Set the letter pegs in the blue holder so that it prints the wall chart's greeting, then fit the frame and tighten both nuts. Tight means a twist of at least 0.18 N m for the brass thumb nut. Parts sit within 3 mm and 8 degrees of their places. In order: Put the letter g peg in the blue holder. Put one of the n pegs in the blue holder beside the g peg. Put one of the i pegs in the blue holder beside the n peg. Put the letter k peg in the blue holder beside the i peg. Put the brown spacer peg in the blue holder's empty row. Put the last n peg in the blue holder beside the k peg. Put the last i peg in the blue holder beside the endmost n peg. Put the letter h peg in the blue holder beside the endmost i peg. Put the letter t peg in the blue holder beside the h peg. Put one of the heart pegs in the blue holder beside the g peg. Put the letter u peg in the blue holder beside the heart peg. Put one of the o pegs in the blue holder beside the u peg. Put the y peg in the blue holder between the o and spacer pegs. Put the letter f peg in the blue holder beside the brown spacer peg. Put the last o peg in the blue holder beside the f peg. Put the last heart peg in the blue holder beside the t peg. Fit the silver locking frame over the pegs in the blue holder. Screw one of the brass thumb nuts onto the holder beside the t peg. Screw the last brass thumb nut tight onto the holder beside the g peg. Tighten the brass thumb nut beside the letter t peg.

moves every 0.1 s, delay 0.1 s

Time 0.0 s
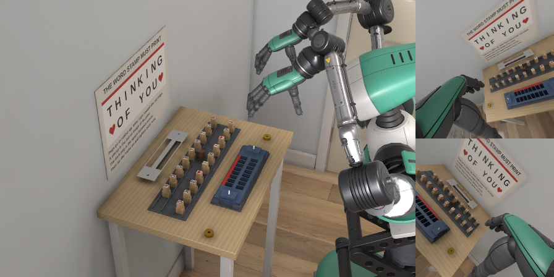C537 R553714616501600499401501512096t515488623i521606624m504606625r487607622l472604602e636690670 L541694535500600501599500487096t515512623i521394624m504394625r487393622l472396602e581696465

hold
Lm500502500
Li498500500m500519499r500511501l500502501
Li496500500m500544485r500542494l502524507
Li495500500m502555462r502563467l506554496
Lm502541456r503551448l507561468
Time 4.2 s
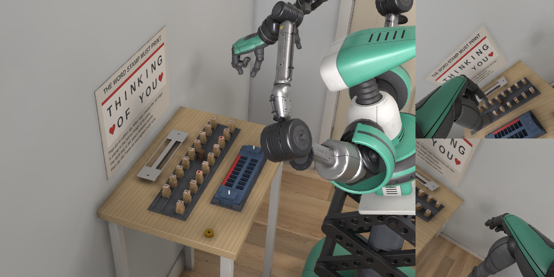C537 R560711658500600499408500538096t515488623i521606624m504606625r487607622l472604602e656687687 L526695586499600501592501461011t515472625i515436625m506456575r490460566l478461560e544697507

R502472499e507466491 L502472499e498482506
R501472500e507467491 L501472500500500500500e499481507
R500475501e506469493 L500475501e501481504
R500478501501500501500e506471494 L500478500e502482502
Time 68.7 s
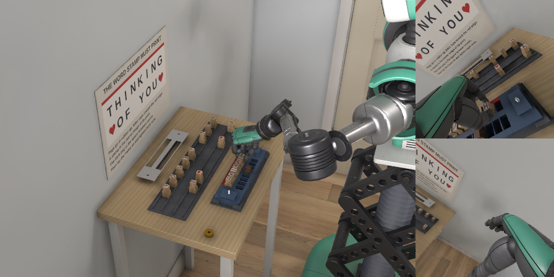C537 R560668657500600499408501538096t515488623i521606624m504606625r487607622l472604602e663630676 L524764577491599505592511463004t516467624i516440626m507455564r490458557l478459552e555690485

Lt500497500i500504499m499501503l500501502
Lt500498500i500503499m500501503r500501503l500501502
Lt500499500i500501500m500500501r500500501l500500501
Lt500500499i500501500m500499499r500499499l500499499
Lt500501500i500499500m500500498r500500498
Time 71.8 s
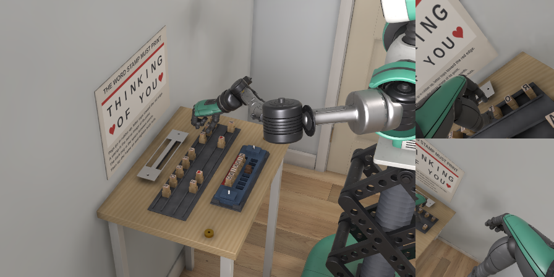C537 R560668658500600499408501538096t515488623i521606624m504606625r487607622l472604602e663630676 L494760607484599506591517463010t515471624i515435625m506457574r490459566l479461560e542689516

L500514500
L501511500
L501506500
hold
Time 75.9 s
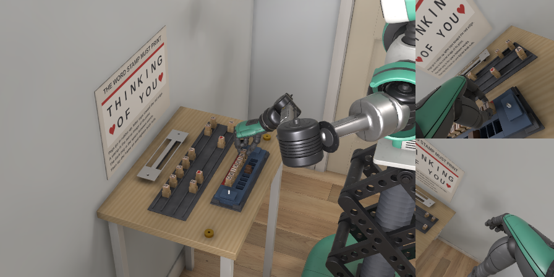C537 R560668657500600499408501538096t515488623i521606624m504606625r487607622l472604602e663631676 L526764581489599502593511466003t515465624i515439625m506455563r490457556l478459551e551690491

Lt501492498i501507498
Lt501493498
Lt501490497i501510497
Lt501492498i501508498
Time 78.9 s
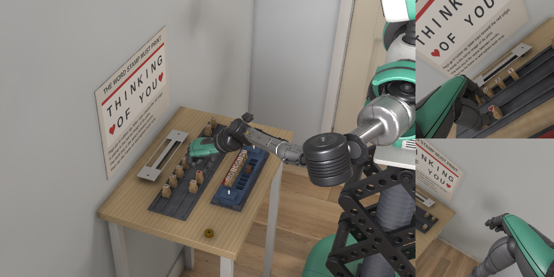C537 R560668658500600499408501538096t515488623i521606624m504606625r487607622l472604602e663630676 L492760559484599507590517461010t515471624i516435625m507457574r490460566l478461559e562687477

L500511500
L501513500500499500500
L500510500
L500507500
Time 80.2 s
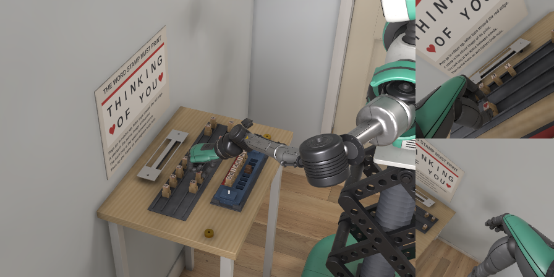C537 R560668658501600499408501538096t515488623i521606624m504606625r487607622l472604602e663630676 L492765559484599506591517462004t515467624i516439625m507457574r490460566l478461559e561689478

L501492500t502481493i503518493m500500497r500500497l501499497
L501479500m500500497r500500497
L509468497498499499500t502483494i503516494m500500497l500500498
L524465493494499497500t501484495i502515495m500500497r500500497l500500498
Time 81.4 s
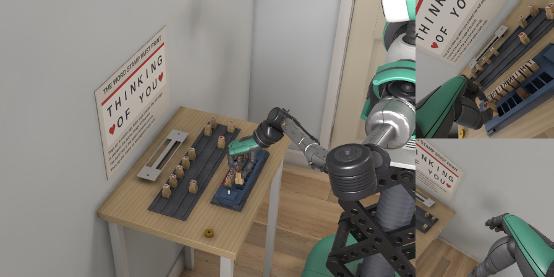C537 R560668658500600499408501538096t515488623i521606624m504606625r487607622l472604602e663630676 L521758549493598484592500461003t515466624i516440625m507455563r490458556l478458551e572688467

hold
hold
hold
L500502500
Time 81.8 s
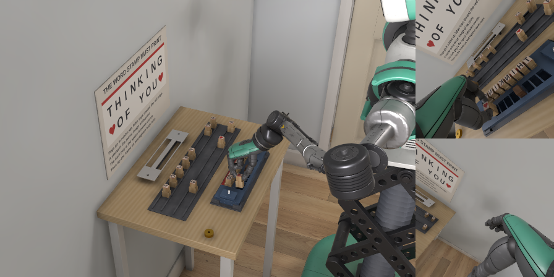C537 R560668658501600499408501538096t515488623i521606624m504606625r487607622l472604602e663630676 L521760549494598484592499461003t515466624i516440625m507455563r490457556l478458551e571688468

L500504501500499500500
L500504502e495497503
L499502503501499500500
L499502500506500501500
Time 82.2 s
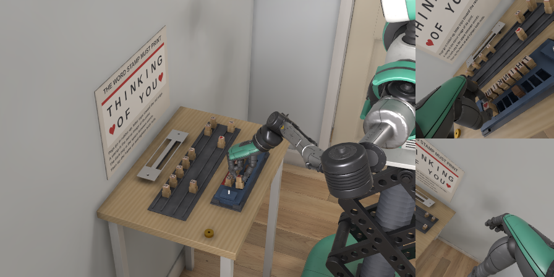C537 R560668658501600499408501538096t515488623i521606624m504606625r487607622l472604602e663630676 L521761549494598484592500462003t515466624i516440625m507455563r490457556l478458551e571688469

L502505495511500502500
L503507491515500503500
L503507492515499504500
L502505495
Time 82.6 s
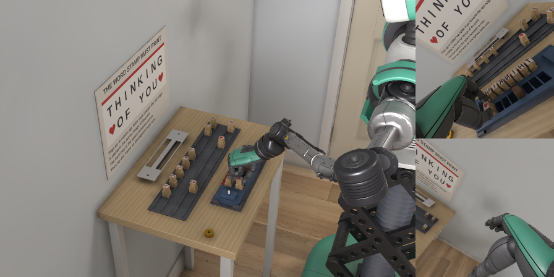C537 R560668658500600499408501538096t515488623i521606624m504606625r487607622l472604602e663630676 L521763548491600499592508463003t515466624i516440625m507455563r490457556l478458551e577689465

L501502499504500501500
hold
L500500500
hold
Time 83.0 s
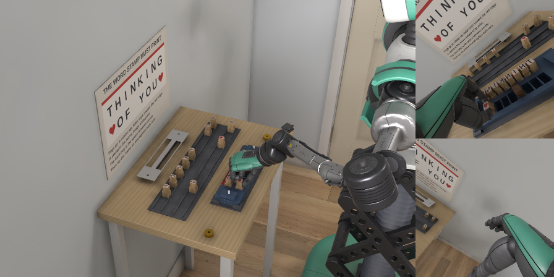C537 R560668658501600499408501538096t515488623i521606624m504606625r487607622l472604602e663630676 L521764547489599505592512464003t515466624i516440625m507455563r490457556l478458551e582690462

hold
Lt501493498i501507498
Lt500498499i500502499
Lt500501500i500499500
Lt500501500i500499500
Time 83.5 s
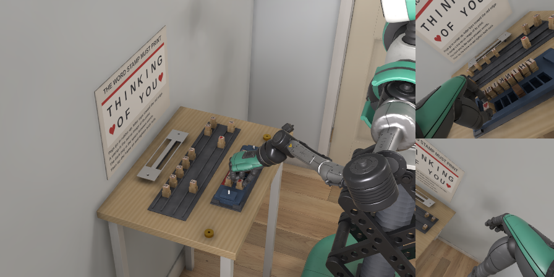C537 R560668658501600499408501538096t515488623i521606624m504606625r487607622l472604602e663630676 L521764547489599505592512464005t515467624i516439625m507455563r490457556l478458551e582690462

Lt500502500i500498500
hold
L500498500
L500490500t500502500m500500502r500502502l500501501
L499482500i499499500m500501507r500502506l501502505
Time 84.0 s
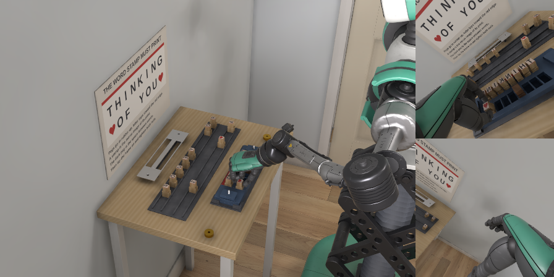C537 R560668658501600499408501538096t515488623i521606624m504606625r487607622l472604602e663630676 L521764547489599505592512464008t515469624i516437625m507455563r490458556l478458551e582690462

L495479502m499500506r500500505l500501503
L488483505m499500503r500500503l501501505
L474490510i500499500m500502504r500500502l501501504
L462497515500501501500m500501504r500500502l501501504
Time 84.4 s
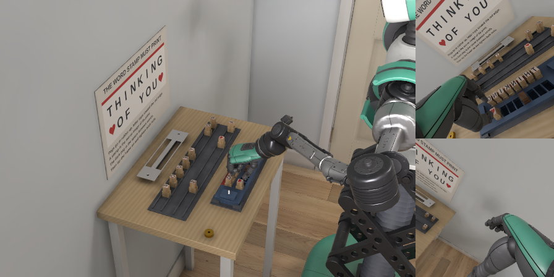C537 R560668658500600499408501538096t515488623i521606624m504606625r487607622l472604602e663630676 L518756549489599505592512464010t515470624i515436625m506456568r490459561l478460556e580689463

L454500518500501502500m500501504r500500502l500500502
L453501519500501502500r500500502l500500501e464490525
L452500519501501502500m500499502r500500502
L452499518501501503500r500500502
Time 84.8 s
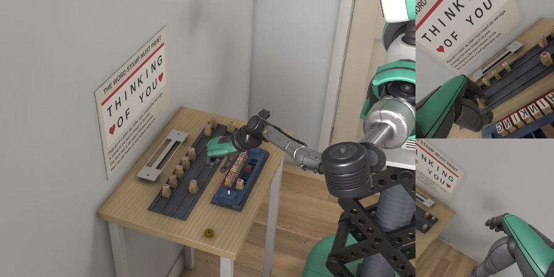C537 R559668658501600499408501538096t515488623i521606624m504606625r487607622l472604602e663630676 L502756555488599505592513462009t515471624i515435625m506458573r490459564l478461559e569687470

L453500518
L455502517501500502500r500501501
L464507514501500502500
L477512509
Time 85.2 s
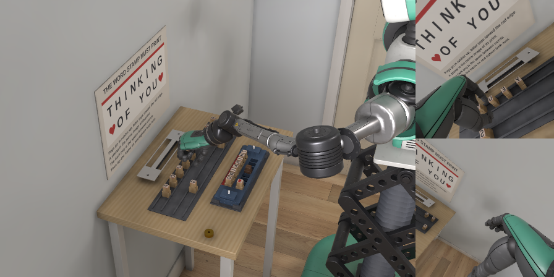C537 R560668658500600499408501538096t515488623i521606624m504606625r487607622l472604602e663630676 L483756563486599506591515462010t515471624i515435625m506457574r490459566l478461559e557685482

L489510504500500502500e493502510
Le498499503
hold
hold
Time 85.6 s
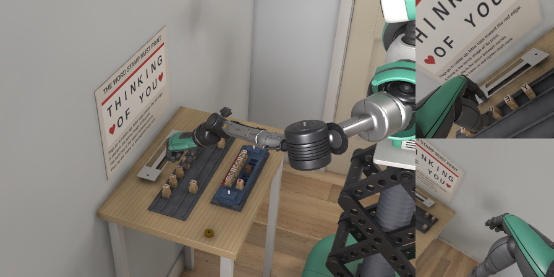C537 R560668658501600499408501538096t515488623i521606624m504606625r487607622l472604602e663630676 L477760565484599507591517462010t515471624i515435625m506457574r490460566l478461559e553686488

hold
L500506500
L500511500500499500500
L500514500
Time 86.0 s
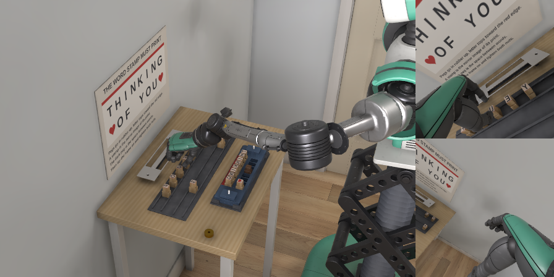C537 R560668658500600499408501538096t515488623i521606624m504606625r487607622l472604602e663630676 L477760565484598507591518462010t515471624i515435625m506457574r490460566l478461559e553686488

L500511500
L500507500
hold
hold
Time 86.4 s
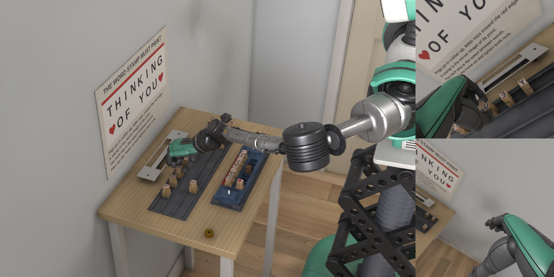C537 R560668658501600499408501538096t515488623i521606624m504606625r487607622l472604602e663630676 L477765565484598507591517462010t515471624i515435625m506457574r490460566l478461559e552688489

hold
Lt500496500i500504500
hold
hold
Lt501498499i501503499
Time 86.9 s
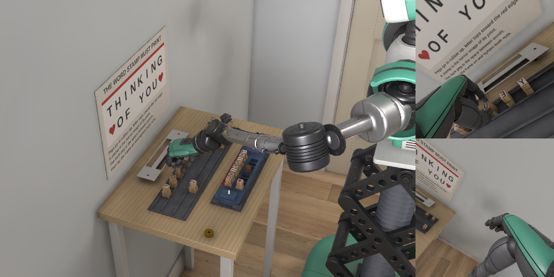C537 R560668658501600499408501538096t515488623i521606624m504606625r487607622l472604602e663630676 L477765565484598507591517462006t515468624i515437625m506457574r490460566l478461559e552688489

Lt502487496i502513496m500500498r500499498l501500499
Lt503477491i504522491m500500497r500500497l501500497
L500493500t503473488i505526488m500500497
L500481500t503474489m500500497r500500497l501500497
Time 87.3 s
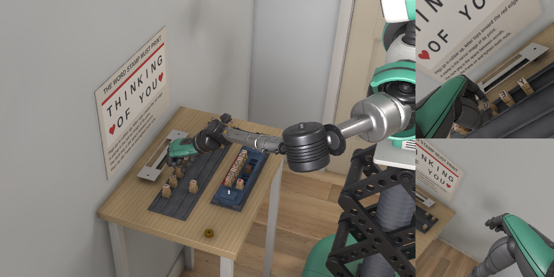C537 R560668658501600499408501538096t515488623i521606624m504606625r487607622l472604602e663630676 L477765565484598507591517462002t515465623i516440624m507457572r490460564l479461557e552688489

L506469499499500499500t503475490i505524489m500500497r500500497
L517465496496500498500t503477491i505523490m500500497l500500498
L530472493494500498500t503479492i504521492m500500497r500500497l500500498e513486483
L542485490493500497500t502481493i503518493m500500497l500500498
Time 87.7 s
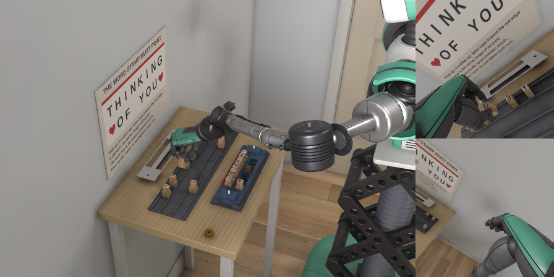C537 R560668658501600499408501538096t515488623i521606624m504606625r487607622l472604602e663630676 L481753564485599503591515462002t515465623i516440624m507456568r490460561l479461555e555684485

L550496489493499496500t502483494i503516494m500500497r500499497l500499498
L553501488493500496500t501486495i502514495m500500497l500499498
L553500488493500497500t501487496i502512496r500499498
L553500487492500497500t501488496i502511496m500499498r500499499l500499499
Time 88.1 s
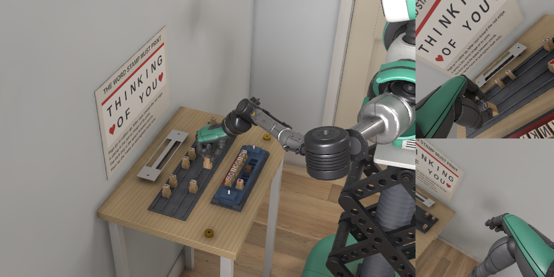C537 R560668658501600499408501538096t515488623i521606624m504606625r487607622l472604602e663630676 L501751559489599494592508461002t515466623i516440625m507456565r490459558l478460552e561683477

L550503488493500496500t501489496r500499499
L546510489494500496500r500499499l500499499
L534516492495500497500t502487496i502512496r500499499
L518522496t502483494i502515494r499499499e498501501
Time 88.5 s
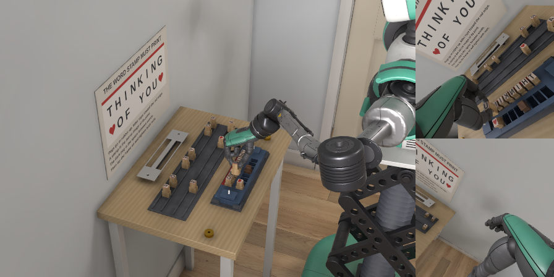C537 R560668658500600499408501538096t515488623i521606624m504606625r487607622l472604602e663630676 L522755554493599485592501461003t515466623i516440625m507455563r490458556l478459551e568686470

L505519499t503481493i503517493r499499499
Lt502480493i503518493
L500502500r500499500
hold
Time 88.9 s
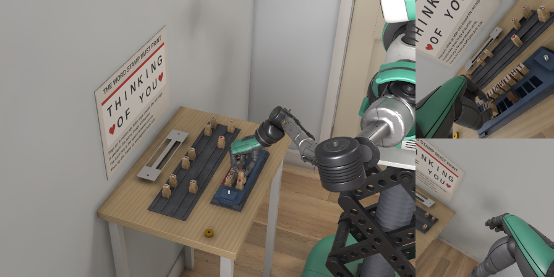C537 R559668658501600499408501538096t515488623i521606624m504606625r487607622l472604602e663630676 L523760553493598484592500461003t515465624i516440624m507455563r490457556l478458551e567686471

hold
L500503500500499499500t502483494i503516494
L499505500500497499500t502484495i502515495
L499505502t502485495i502514495
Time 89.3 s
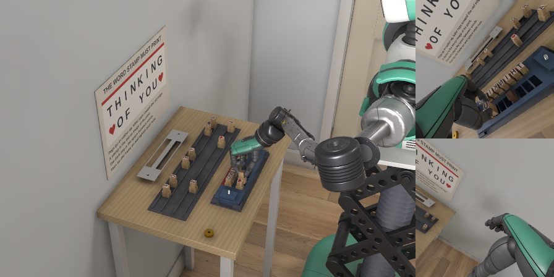C537 R560668658500600499408501538096t515488623i521606624m504606625r487607622l472604602e663630676 L523761553495599484593499462003t515465624i516440625m507455563r490457556l478458551e567686472

L499502503501499500500
L500502500506500501500t502487495i502513495
L501504495511500502500t502488496i502512496
L502507492514500503500
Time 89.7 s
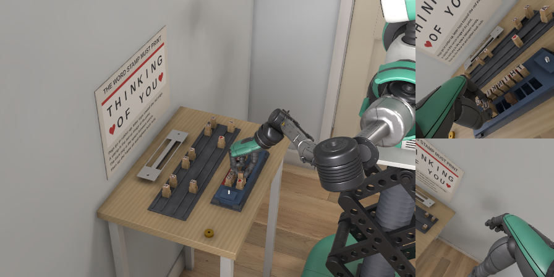C537 R560668658501600499408501538096t515488623i521606624m504606625r487607622l472604602e663630676 L523762553494599491593503463003t515466624i516440625m507455563r490457556l478458551e569687470

L502508492514500503500t502485495i502513495
L502505495509500502500t502484495i502514495
L501502498504500501500
Li502515495
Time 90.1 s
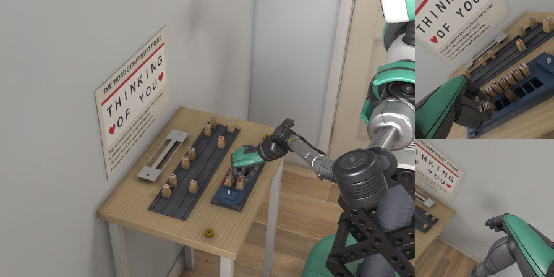C537 R560668658500600499408501538096t515488623i521606624m504606625r487607622l472604602e663630676 L523764552491599504593510464003t515466624i516440625m507455563r490457556l478458551e577690465

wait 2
Lt501492498i501507498
Lt500501500i500500499
Li500499500
Lt500502500i500499500
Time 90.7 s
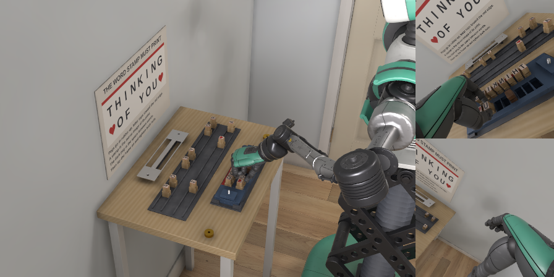C537 R560668658500600499408501538096t515488623i521606624m504606625r487607622l472604602e663630676 L523764552491599504593510464005t515467624i516439625m507455563r490457556l478458551e577690464

Li500499500
Li500499500
L500495500
L500485500
L497479500t500502500m500501503r500502502l500501502
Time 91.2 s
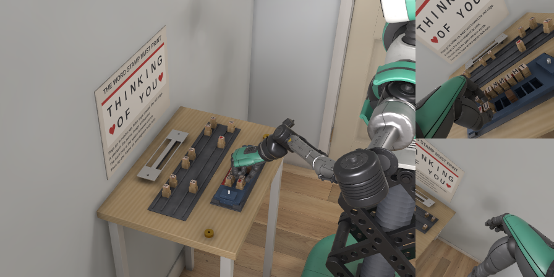C537 R560668658501600499408501538096t515488623i521606624m504606625r487607622l472604602e663630676 L523763552491599504593510464007t515468624i516437625m507455563r490457556l478458551e577690464

L492480501m500503504r500503504l500501503
L480486501t500503500i499499500m500501507r500502506l501502506
L464493502500500501500m500500504l501500504
L452499502501501502500i500499500m500500503r500500503l501500502
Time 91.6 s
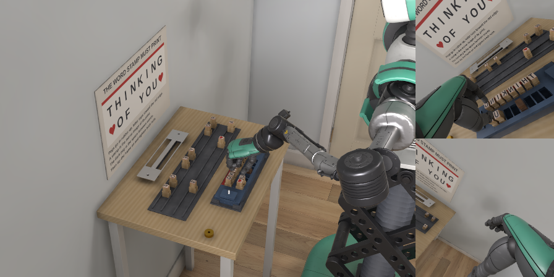C537 R560668658500600499408501538096t515488623i521606624m504606625r487607622l472604602e663630676 L515756552490599504593511464009t515471624i515436625m507457569r490460562l478460556e576688465

L447501503501501502500m499500502r500500502l500500502
L445500502501501503500r500500502
L445499502m500500502r500500502
L446500502501501503500m500500502r500500502l500500502
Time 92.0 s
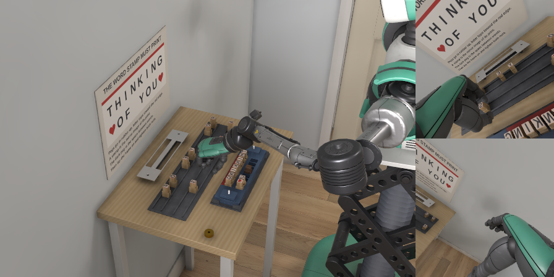C537 R560668658500600499408501538096t515488623i521606624m504606625r487607622l472604602e663630676 L496756553488599505592513463010t515471624i515435625m506457571r490460564l478460558e568687471

L447500503501501503500m500500502r500500502
L454504502500501503500m500499502
L465510501l501501501
L479512500500501502500
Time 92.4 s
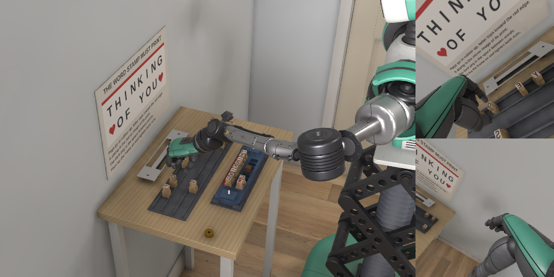C537 R560668658500600499408501538096t515488623i521606624m504606625r487607622l472604602e663630676 L475758554485599506591516462010t515471624i515435625m506457573r490460566l478461560e557686482

hold
Lm500500501
hold
hold
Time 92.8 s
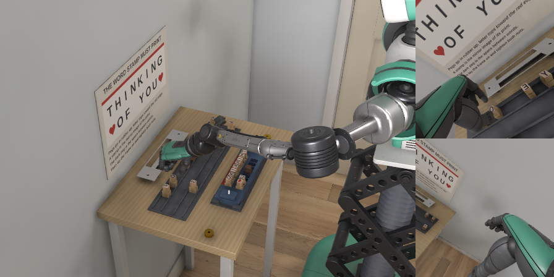C537 R560668658500600499408501538096t515488623i521606624m504606625r487607622l472604602e663630676 L472760554484599506591517461010t515471624i515435625m507457574r490460566l479461560e556687483

L500506500500499500500e498499503
L500512500500498500500
L500514500
L501512499
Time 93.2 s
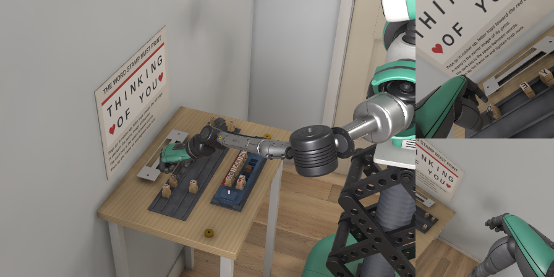C537 R560668658501600499408501538096t515488623i521606624m504606625r487607622l472604602e663630676 L472763555484599506591517462010t515471624i515435625m507457574r490460566l479461560e556687484

L500506500
L500502500
hold
hold
Lt501496500i500503500
